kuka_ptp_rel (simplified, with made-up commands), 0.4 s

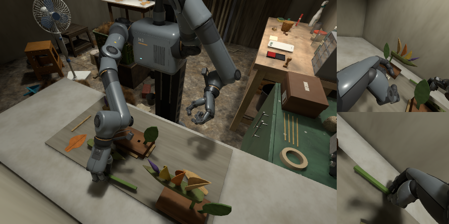R joints 93 -3 -101 34 80 -49 59, 725 152 50, -1 -1 -100, 99 15 -1, 6, tips 17 37 123, 25 59 125, 6 59 124, -13 42 57. L joints 145 26 132 138 -58 -76 -69, 430 362 202, 65 -56 -52, -65 -76 2, 14, tips 17 -25 108, 26 -67 109, 6 -44 75, -13 -40 66. Torso joints 612. Base. Camera 879 477 691, -64 -30 -71, -46 88 4

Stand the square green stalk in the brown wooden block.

R: PTP_REL {A1 0.78, A2 6.37, A3 -0.80, A4 10.25, A5 -4.38, A6 5.63, A7 0.49}
R: GRIP(0.0)
L: PTP_REL {A1 0.04, A2 -0.06, A3 0.03, A4 0.04, A5 0.03, A6 0.04, A7 0.00}
L: GRIP(14.1)
